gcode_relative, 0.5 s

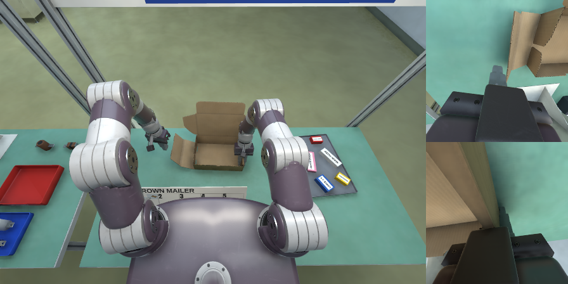R 415 -155 23, -36 1 -93, -2 -100 0, 14. L 449 241 135, -3 -11 -99, -21 -97 12, 0. Base. Head 0 58. Camera 9 1 888, 53 0 -85, 0 -100 0

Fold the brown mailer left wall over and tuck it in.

T1 G91 G1 X-0.2 Y0.1 Z0.8 A0.0 B0.0 C0.0 S12.5
T2 G91 G1 X0.1 Y-8.7 Z-56.4 A-6.0 B1.9 C9.2 S0.4
